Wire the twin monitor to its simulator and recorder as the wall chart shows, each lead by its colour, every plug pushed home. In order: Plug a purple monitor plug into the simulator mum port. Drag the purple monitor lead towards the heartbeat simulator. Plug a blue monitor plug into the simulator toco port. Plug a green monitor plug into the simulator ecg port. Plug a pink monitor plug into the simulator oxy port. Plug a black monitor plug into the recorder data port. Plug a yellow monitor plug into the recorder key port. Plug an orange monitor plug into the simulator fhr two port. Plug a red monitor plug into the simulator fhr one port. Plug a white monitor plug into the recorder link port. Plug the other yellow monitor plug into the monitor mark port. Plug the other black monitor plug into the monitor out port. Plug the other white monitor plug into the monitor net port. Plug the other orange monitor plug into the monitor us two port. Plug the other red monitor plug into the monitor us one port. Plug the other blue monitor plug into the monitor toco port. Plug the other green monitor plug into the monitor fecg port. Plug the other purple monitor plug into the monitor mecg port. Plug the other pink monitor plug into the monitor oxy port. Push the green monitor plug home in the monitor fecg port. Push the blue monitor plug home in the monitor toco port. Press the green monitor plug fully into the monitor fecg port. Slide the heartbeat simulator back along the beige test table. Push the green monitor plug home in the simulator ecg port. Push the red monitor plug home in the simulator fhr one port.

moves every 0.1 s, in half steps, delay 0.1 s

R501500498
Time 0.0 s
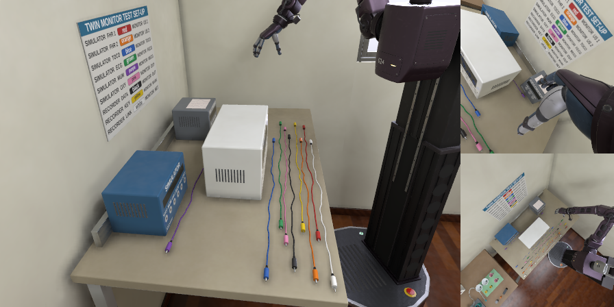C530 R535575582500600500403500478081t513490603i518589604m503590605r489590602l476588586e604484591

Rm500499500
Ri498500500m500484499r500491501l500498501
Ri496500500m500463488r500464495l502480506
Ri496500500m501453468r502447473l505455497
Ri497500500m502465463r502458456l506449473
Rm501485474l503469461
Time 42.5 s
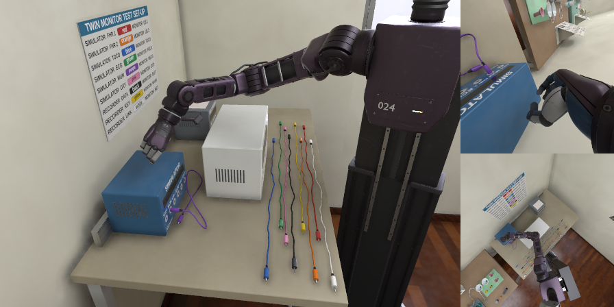C530 R439614443448583520487516402010t515524590i514555592m506537562r492534555l482533550e515576498

R507500463 B498495488
R505500469500496500500 B498496491
R505500472 B498497492
R505498476 B498498494
R503498485500498500500 B499498495
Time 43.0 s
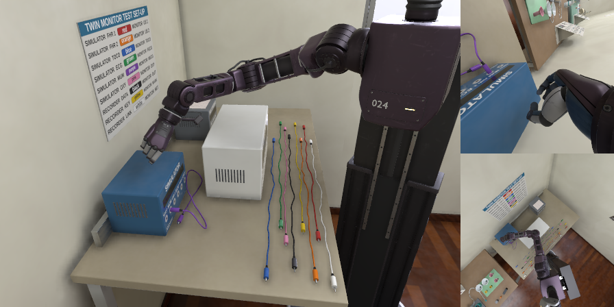C530 R439615444448583521486516402010t515524590i514555592m506537562r492534555l482533550e513575501

R503498490
hold
hold
hold
hold
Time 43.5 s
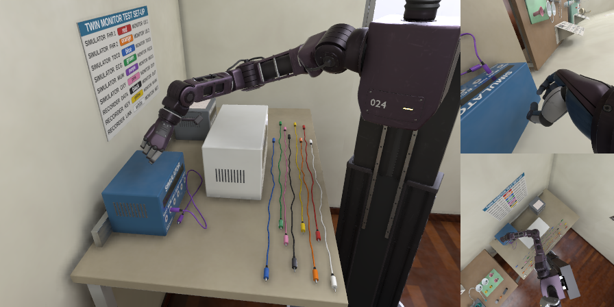C530 R439614443448583520486516402010t515524590i514555592m506537562r492534555l482533550e513574501

hold
hold
B499498494
B496492480
B491485462
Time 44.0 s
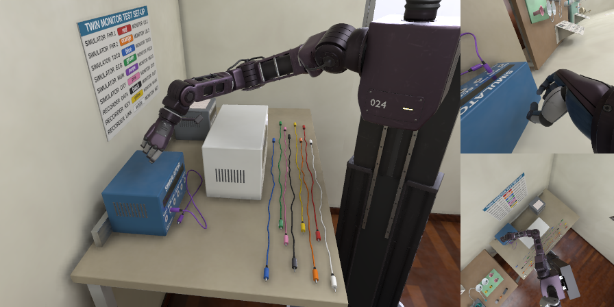C530 R439614448448583522484516403010t515524590i514555592m506537562r492534555l482533550e514574504

B488479448
B486476440
B486476440
B488480448
B492486463
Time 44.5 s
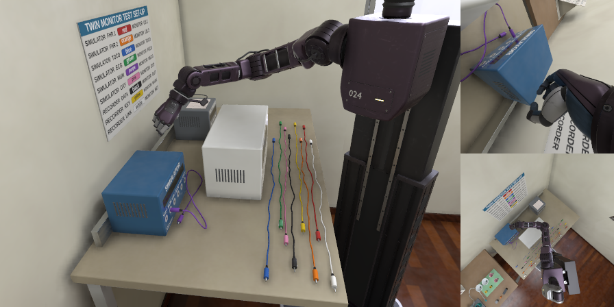C530 R439615495454583531465515408010t515524590i514555592m506537562r492534555l482533550e524574534

B496493481
hold
hold
hold
hold
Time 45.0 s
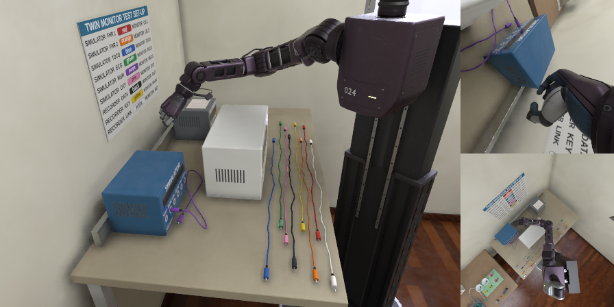C530 R441614501455583533462516409010t515524590i514555592m506537562r492534555l482533550e526574539

hold
hold
hold
hold
Rt506504502i500505503m499499503
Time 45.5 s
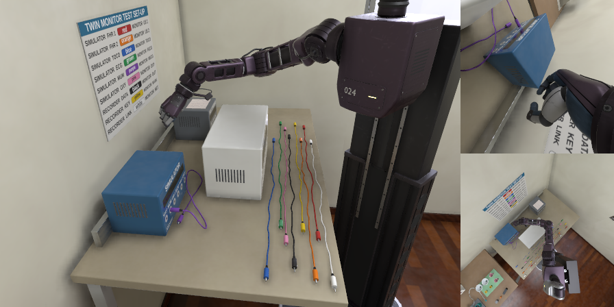C530 R441614502455583533462516409010t515524590i514555592m506537562r492534555l482533550e526574539

Rt526516501i500520508m499504521r500498508l500499503
Rt538531493i503547501m497536542r497515537l498503520
Rt533543480i505552491m494581527r493556543l491528536
Rt512547471i507540483m497581504r494584517l487561525
Rt493536477i506519486m503556481r496568492l486566500
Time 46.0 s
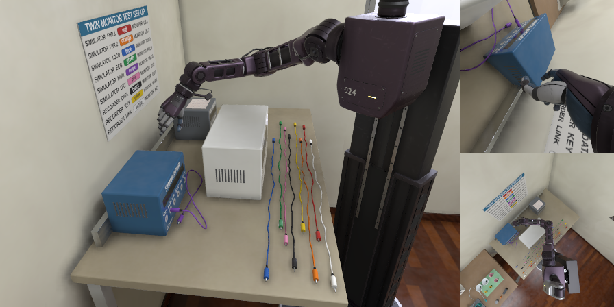C530 R441614502455583533462516409030t559567575i519612589m499607602r486585602l477560587e526574539

Rt490520485i503505495m504514491r500533484l491536491
Rt494505498i501490508m503499500
Rt500493508i498452517m502464516r501491507l500498501
Rt497483516i496424494m501424501r503444513l503472510
Rt487476519i496433462m501420468r506417485l511441496
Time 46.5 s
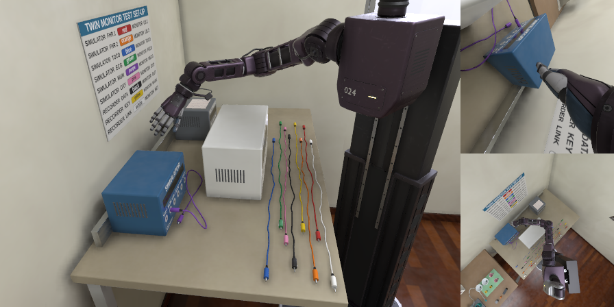C530 R441614502455583533462516409000t549579571i521568599m504584606r486598598l469589582e526574539

Rt482476516i496466458m501450449r505432457l512440471
Rt484485507i499493476r503471451l504465460
Rt492492503l504492474
Rt497497501i500500495m500500495r500501491l503501490
R501500498t499498500i500501496l501501496
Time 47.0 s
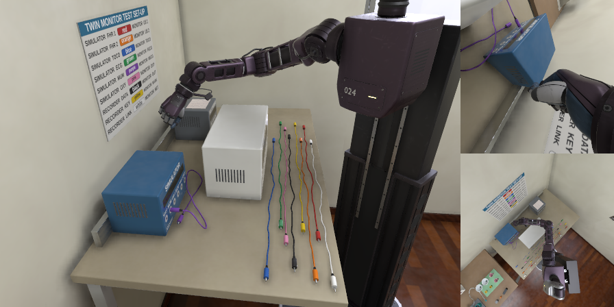C530 R441614502455583533462516409000t530556586i517534556m505534555r491531550l481531549e526574539

R497512498499496492500
R491526496496490482500
R482542497492484473500
R478554499490482466500
R480566501490482466500
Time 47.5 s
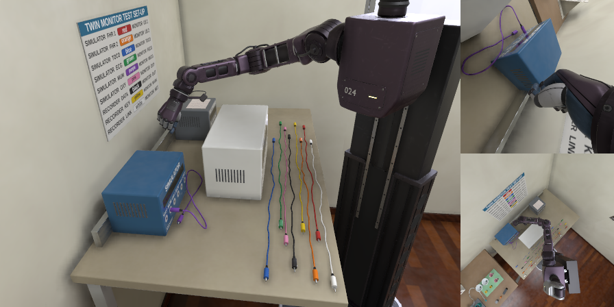C530 R438623502468591525474517405000t529555585i517535553m505534553r492532549l481532546e518571534

R482580497490482469500
R490588493493486478500
R496586492
R501582496500498497500
R501572498
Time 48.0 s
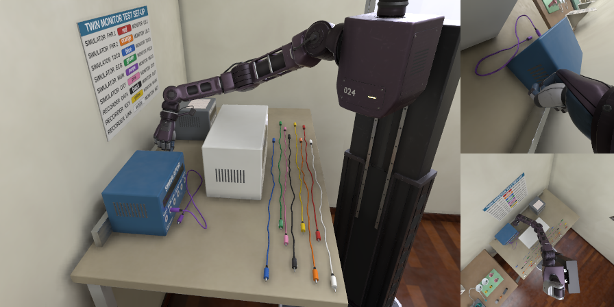C530 R435645501481597518486515402000t529554585i517535553m505534553r492532549l481532546e508582517

R501554491
R501532481
R499514477
R499504477
R499498480
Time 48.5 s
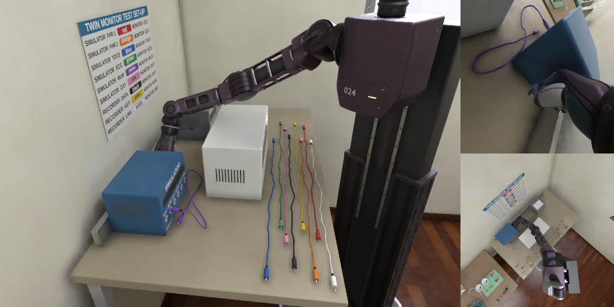C530 R435654497481597518486515402000t529554585i517535553m505534553r492532549l481532546e506586509

R499496480
R501498478
R500498476
R499498474
hold
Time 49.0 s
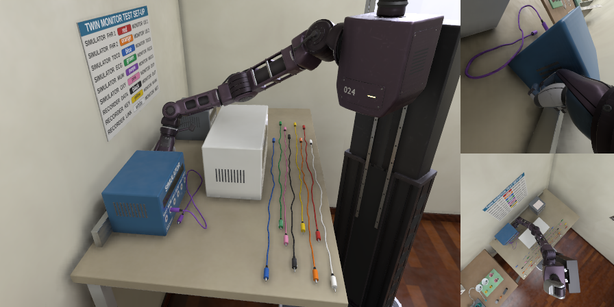C530 R435654495481597517486514402000t529554585i517535553m505534553r492532549l481532546e506586509

hold
Rm500500501
hold
R499496477
R497496476
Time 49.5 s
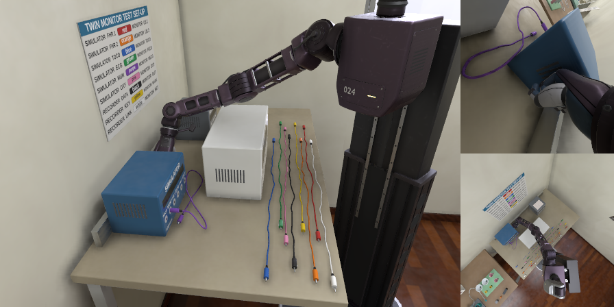C530 R435654494481597516486513402000t529554585i517535553m505534554r492532549l481532546e506586509

R497496476m499500500
hold
hold
hold
hold
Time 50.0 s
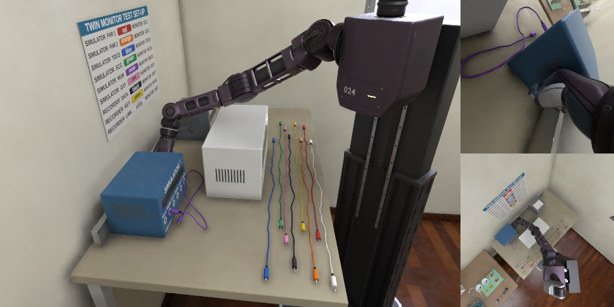C530 R435654493481597516486513402000t529554585i517535553m504534554r492532549l481532546e506587508

R498496479m501500500
R497496476
R496496468
R495496459
R493496451
R492496445
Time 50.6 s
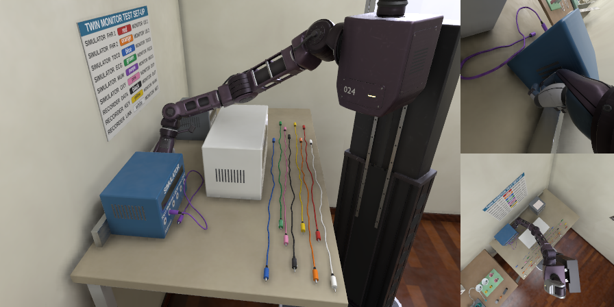C530 R434654492481597515486512402000t529554585i517535553m505534554r492532549l481532546e506587507

R493496441m500500499
R493496441
R492496438
R491496437
R492496435
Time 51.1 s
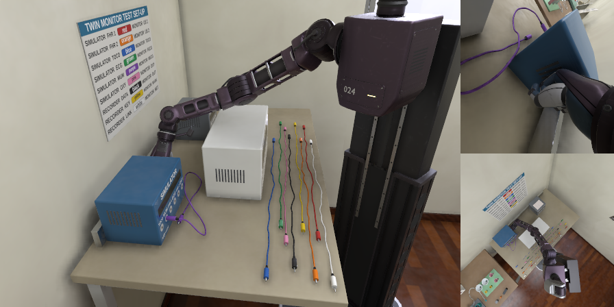C530 R433654484480597514486512402000t529554585i517535553m505534553r492532549l481532546e505588503

R492496435m500500501
R491496437
R494496437
R494494437
R491494440
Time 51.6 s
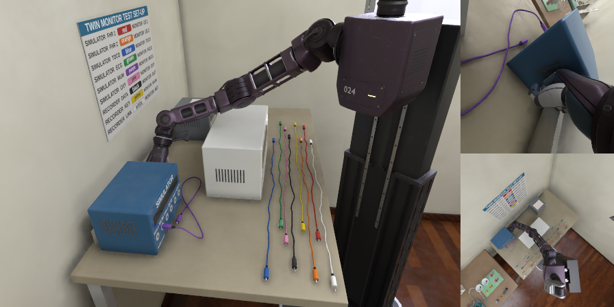C530 R432654474481597514486512402000t529554585i517535553m505534554r492532549l481532546e503589498

R492496438
R494494437
R492496438
R493494441
R495494445
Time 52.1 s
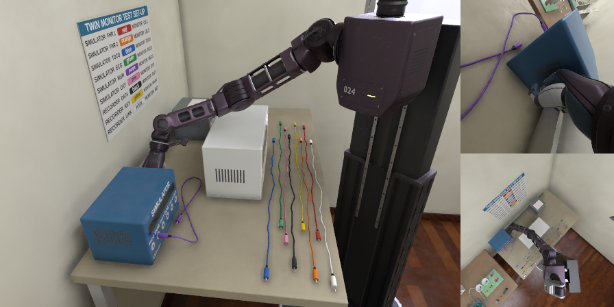C530 R431654466481597514486512402000t529554585i517535553m505534554r492532549l481532546e502588492

R495494452
R497496456
R497494463
hold
hold
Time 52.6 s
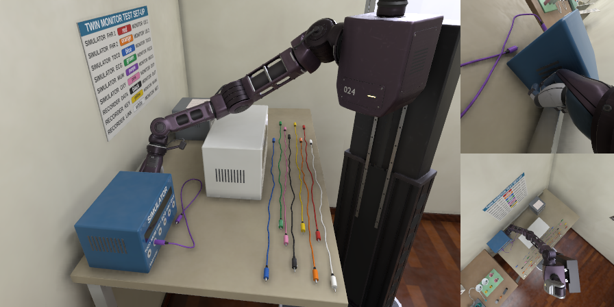C530 R430654461481597515486512402000t529554585i517535553m505534554r492532549l481532546e501588489

hold
hold
Rm500500499
hold
R501492491
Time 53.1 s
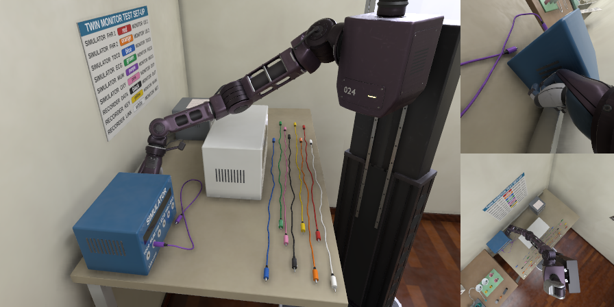C530 R430654460481597516486513402000t529554585i517535553m505534553r492532549l481532546e501588489

R503486507
R507472525504504501500m500500501
R510458541505506503500
R511442550504512508500
R509422546504516515500
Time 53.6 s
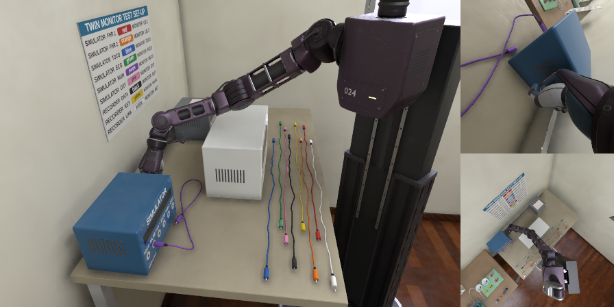C530 R431646467479596519481515403000t529554585i517535553m505534554r492532549l481532546e504588501

R511414537504518518500
R512414531503518517500
R510422527502516514500
R508436523501514513500
R504450518500512510500
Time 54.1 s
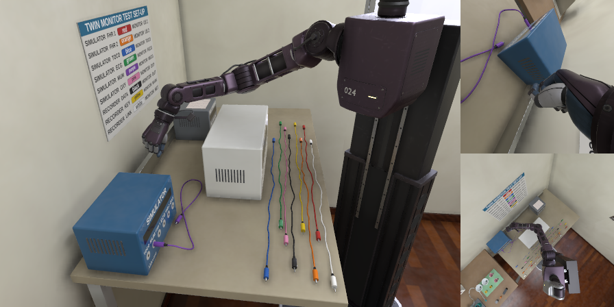C530 R432625476468591526465514407000t529554585i517535553m505534554r492532549l481532546e510580520

R505462513501508506500e506474526
R504478508502504504500e501480516
hold
hold
R501500498
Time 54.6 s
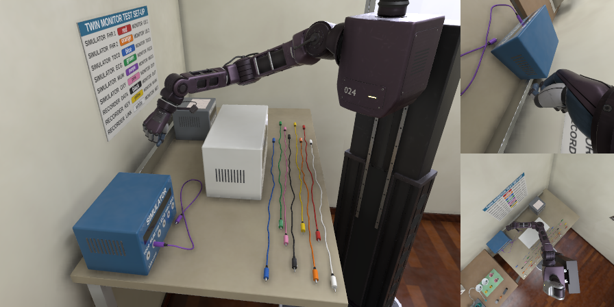C530 R433620478466590528461513409000t529554585i517535553m505534554r492532549l481532546e510577524

hold
hold
R503500500
hold
R503498500
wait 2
Ri500499501
Rt499493506i500495514m500500501
Rt498474518i500504538m500501503r500500501
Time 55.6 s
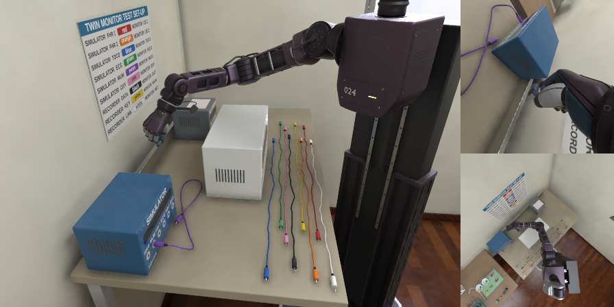C530 R433620478466590528461513409000t529553587i517533557m505534554r492532549l481532546e510576524

Rt491455520i499533550m501501505l501500501
Rt487448511i499554536m501502507r500501504
Rt487460501i496550511m500501505l501501503
Rt491477497m500502504
Rt495490497
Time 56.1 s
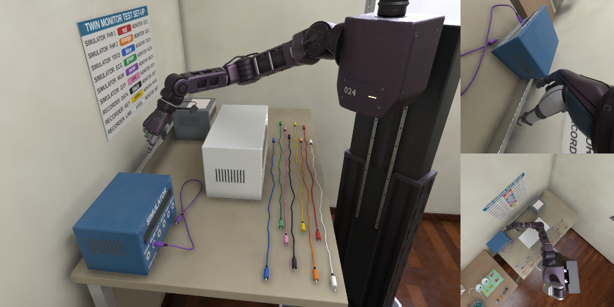C530 R433620478466590528461513409055t515493605i514586605m505536562r492532553l482532548e510576524

Ri499503499m500501501r500501501l500500501
Rt499502501i499498501r500501502l500500501
R503500502500508500500t500509499i499489497
R503498507499520502500t500514494i500483490
R502498514498532503500t500514489i500486487
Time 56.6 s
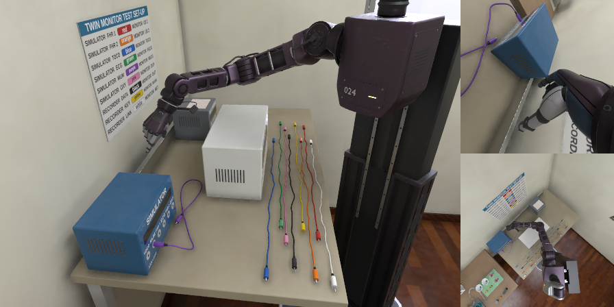C530 R433620479468590529455513412044t513500603i512576601m505536563r492533555l482532550e511577524

R503498520496542502500t500511488i501490490
R505498521496548502500t500511492i501490496
R504498522495552504500t500511496i501490499
R504498522497554505500t501510499i501489500
R503498524497554505500t502510500i501495500
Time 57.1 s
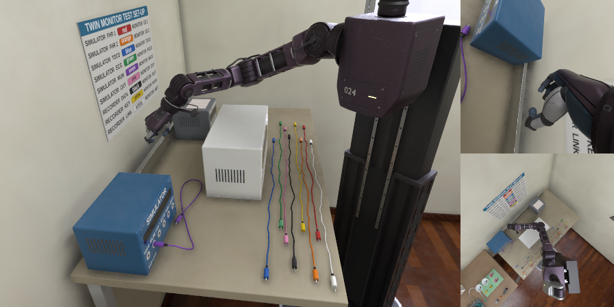C530 R434620485480591537422508438018t513517591i514559592m505536563r492534555l482532550e513579525

R503498524497552505500t501505500i500499500
R504498525498552503500t500501498i501495497m500500499r500500499l500501499
R504498525496554502500t500499500i500498500m500500499r500501500l501500500e491500491
R503498524496554502500t500501500m500501500e485484497
R503496524497552505500t500502500i500497500m500501500e481474499
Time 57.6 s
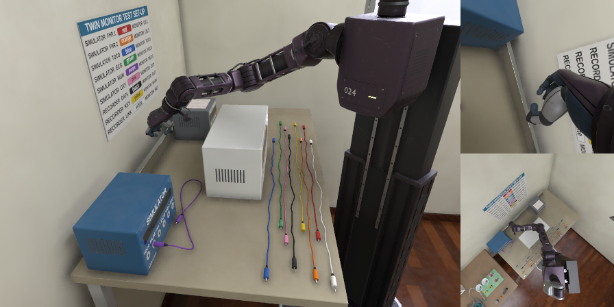C530 R435620492496592539402504480011t514522591i515555591m505537562r492534555l482533550e512581522

R502498521497552505500t500499500i500500501m500500501e476460500
R502496521496548502500t500501500i500501500e467428506
R502496521496544502500r500499500e463418503
R504496522498542503500e468424497
R507500522496542502500e473436490
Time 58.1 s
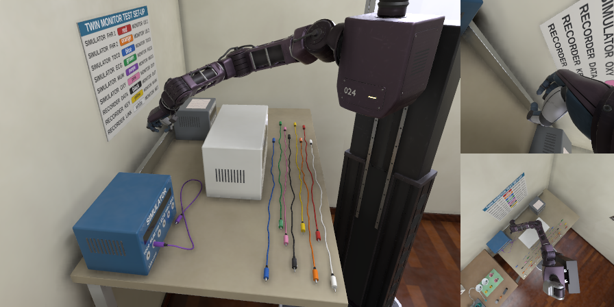C530 R435620498509593536402501522009t514524591i515555591m505537563r492534555l483532550e504565522

R505500521496540502500e474444484
R504498518496532502500e479458485
R504498512499524502500e485468487
R503498507500514500500
R502498501
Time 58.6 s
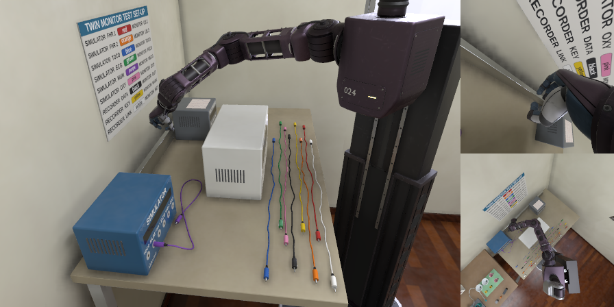C530 R436619502516594530412500547009t514524590i515555591m505537563r492533555l483532550e500555519

hold
hold
hold
B501506500
B503517500
B506531500
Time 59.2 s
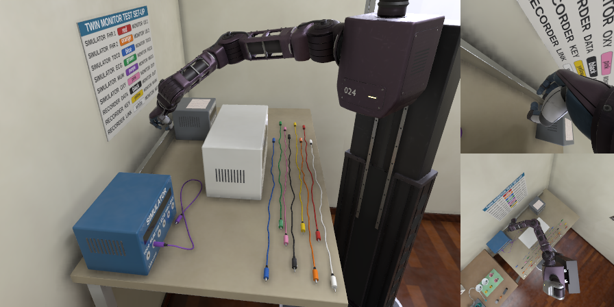C530 R437620500517594530412501547009t514524590i515555591m505537563r492533555l483532550e501555517

B509543500
B511552500
B512559501
B512563501
B512563500
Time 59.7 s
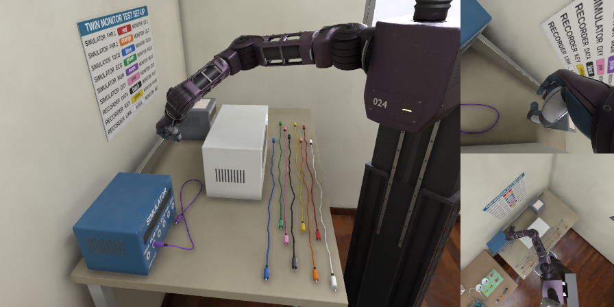C530 R449619473516594530412500547009t514524590i515555591m505537563r492533555l483532550e513555491

B512560500
B511555500
B509546500
B507535500
B505522500
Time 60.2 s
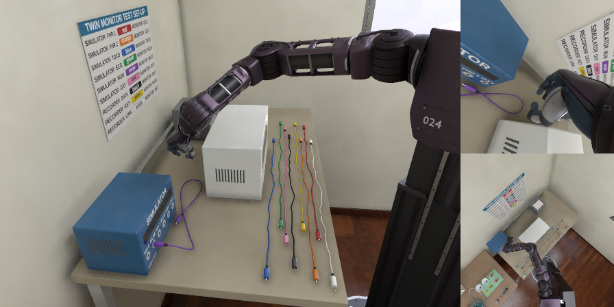C530 R462619449516594530412500547009t514524590i515555591m505537563r492533555l483532550e525555467

B502510500
hold
hold
hold
hold
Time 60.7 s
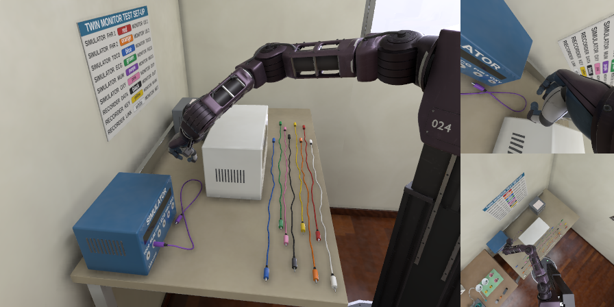C530 R462620448516594530412501547009t514524590i515555591m505537563r492533555l483532550e526555464

hold
hold
hold
hold
R509516504
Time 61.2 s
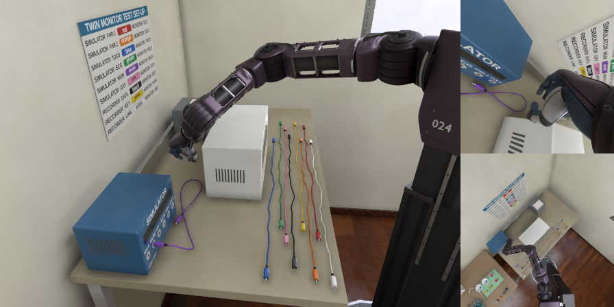C530 R462620447516594530412500547009t514524590i515555591m505537563r492533555l483532550e526555464

R517538510
R522560518
R521576522
R512592528
R501598533
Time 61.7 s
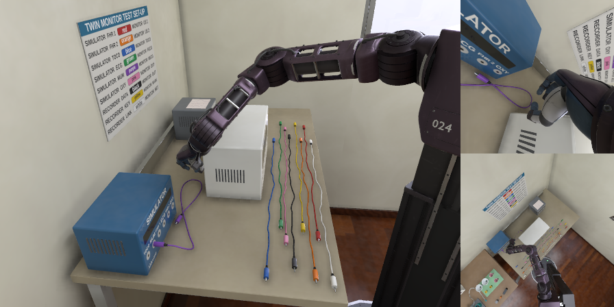C530 R466636452516594530412501547009t514524590i515555591m505537563r492533555l483532550e527560464

R488588531
R479570527
R479550519
R485534514
R493516507
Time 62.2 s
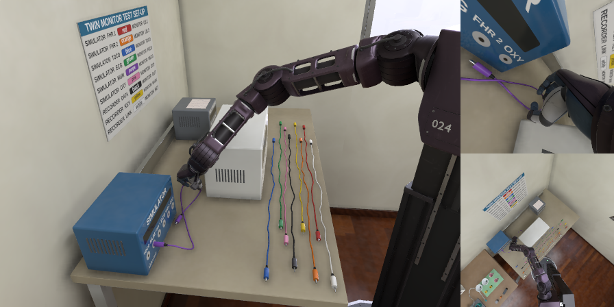C530 R462654459517594530412501547009t514524590i515555591m505537563r492533555l483532550e526570456

hold
hold
hold
R501518498
R501540498502500501500
R501554498
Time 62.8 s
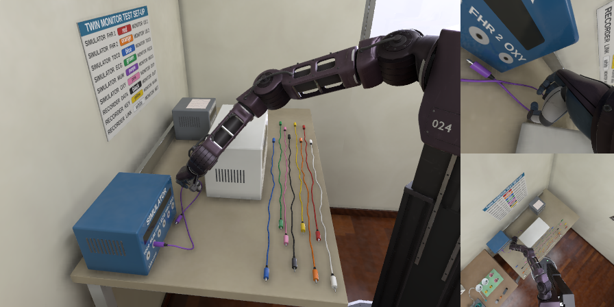C530 R461657459516594530412500547009t514524590i515555591m505537563r492533555l483532550e525574452

R501554498
R501546498
R501534498
R503518500
hold
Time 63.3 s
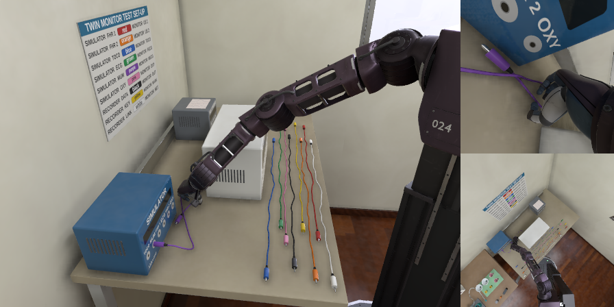C530 R461669459516594530412500547009t514524590i515555591m505537563r492533555l483532550e527584443

Ri500500501
hold
Rt500504500i500496501
hold
Ri500496500
Rt500502500i500496500
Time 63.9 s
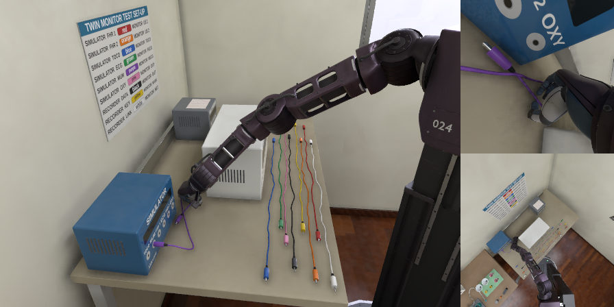C530 R461669459516594531412500547004t514528590i515552591m505537563r492533555l483532550e527584442

Ri500496500
Ri500496501
Rt500496500i500496501
Ri500496501
Ri500496501
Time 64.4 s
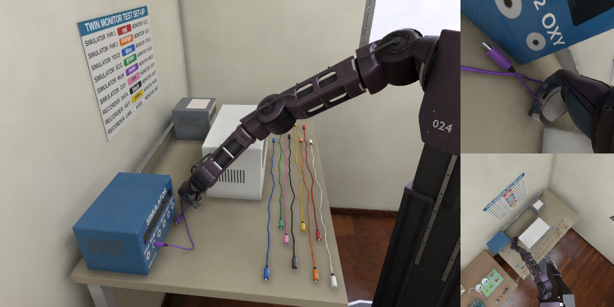C530 R461669459516594531412500547002t514527590i516547591m505537563r492533555l483532550e527584442

Ri500496500
Ri500496500
Ri500496500
Ri500497500
Rt500503499i500498499
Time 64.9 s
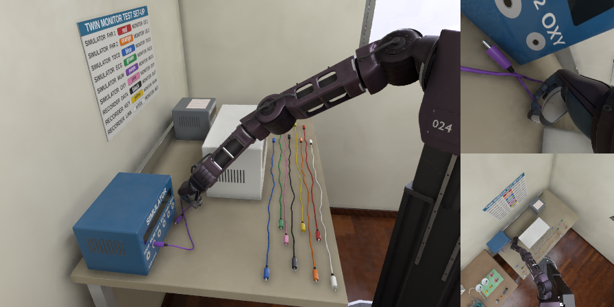C530 R461669459516594530412500547001t514525590i516541590m505537563r492533555l483532550e527584442

Rt501510496i501493495m500500498r500501498l500501499
Rt502516493i503488491m500500497r500500497l500500498
Rt502517492i503487490
Rt502517492i503486490m500500497r500500498l501500498
R504496498r500500498l501500498
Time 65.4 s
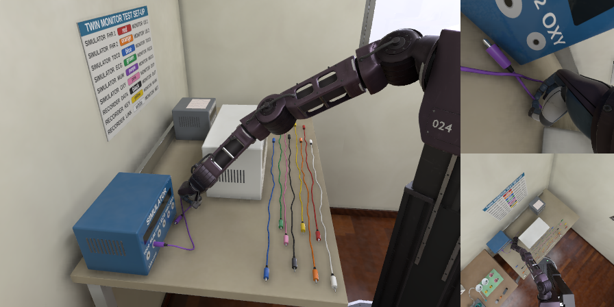C530 R461669459516594530412500547000t514529590i517540590m505537560r492533553l482533548e527584442

R505482496t502517491i503486489m500500497r500500498
R507464497i504485488r500500498l500500498e491458540
R510450497499500502500t502513493i503488491m500500497r500500498l500500498e491446550
R515444493t501511495i502490493r500500498
R519436484t502513493i503488491m500500498r500501498l500501498
